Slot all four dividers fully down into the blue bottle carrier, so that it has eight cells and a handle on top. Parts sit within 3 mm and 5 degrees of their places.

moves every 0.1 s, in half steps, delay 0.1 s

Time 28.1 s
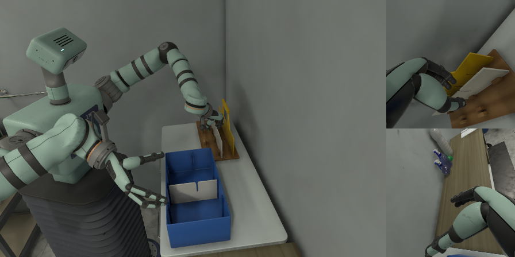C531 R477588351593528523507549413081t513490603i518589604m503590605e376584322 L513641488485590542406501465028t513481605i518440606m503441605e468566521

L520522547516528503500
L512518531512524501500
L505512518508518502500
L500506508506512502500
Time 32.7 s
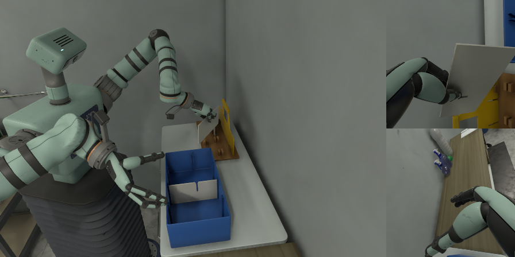C531 R477588351593528523507549413081t513490603i518589604m503590605e376584322 L506623474532580551412505547000t513467605i520457606m504454605e459554529

L463480404500532498500
L467484402500532498500t504483493i496512495
L469488401498530498500
L473494401498530496500
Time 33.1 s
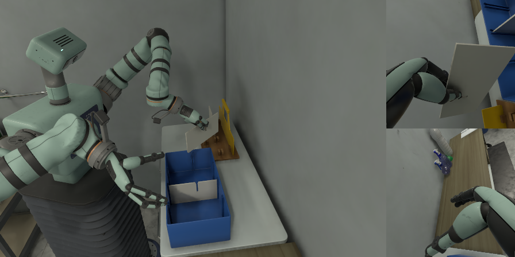C531 R477589351593528523507549413081t513490603i518589604m503590605e376584322 L499619452545578543426507567000t514467605i518456606m504454605e460551517

L475498401498530496500
L477502401498530498500
L477506399498532498500
L479512401496532496500
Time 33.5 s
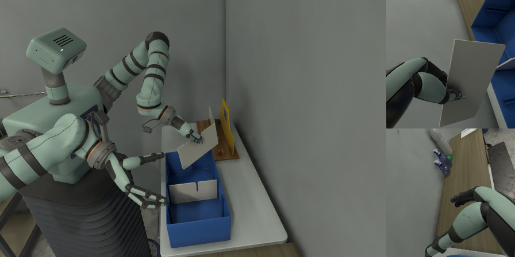C531 R477589351593528523507549413081t513490603i518589604m503590605e376584322 L494620429555577531443508582000t514466605i516455606m504455605e461552503

L481516403496532496500e515540445
L483522405496534498500
L485528413496534498500
L489526435496532496500
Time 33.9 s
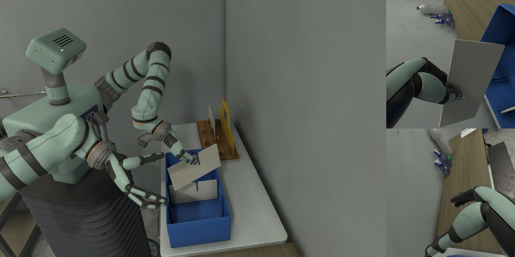C531 R477589351593528523507549413081t513490603i518589604m503590605e376584322 L490624406563576516464510593000t514466605i516455606m504455605e464559490

L492522456496526496500t502484494
L495514480496518498500
L498508494498512500500
L498502500498508500500
